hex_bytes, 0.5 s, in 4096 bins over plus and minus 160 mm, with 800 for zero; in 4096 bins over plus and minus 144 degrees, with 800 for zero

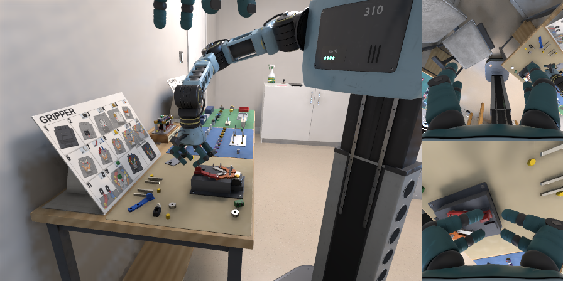R -56 329 694, 3 100 4, -88 1 47, 24, tips 19 -20 109, 19 20 109, -19 20 109, -19 -20 109. L -17 -47 294, 0 100 0, -50 0 87, 112, tips 19 66 131, 19 -66 131, -19 -66 131, -19 66 131. Base. Camera 401, 0 33 94, 100 0 0

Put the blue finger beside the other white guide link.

AE689C7C98577B6AEDC768008008008008008008008008008008008008047FE802800800800000800800800800800800800800800800800800800800800
